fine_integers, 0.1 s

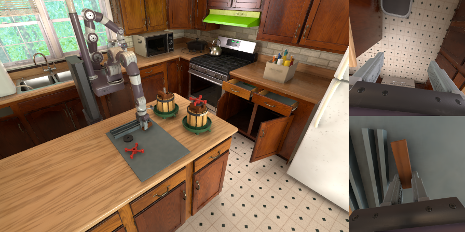R 84 -529 951, 0 0 -100, 25 -97 0, 23. L 319 186 1272, 0 -1 -100, 1 100 -1, 94. Base. Camera -373 -1528 1777, 49 66 -57, 79 -61 -3
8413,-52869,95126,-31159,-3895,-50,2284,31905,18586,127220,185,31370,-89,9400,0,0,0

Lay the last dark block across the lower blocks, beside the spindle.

8385,-52850,98523,-31149,-3889,-55,0,31913,18609,127213,186,31372,-100,9400,2,-2,-1
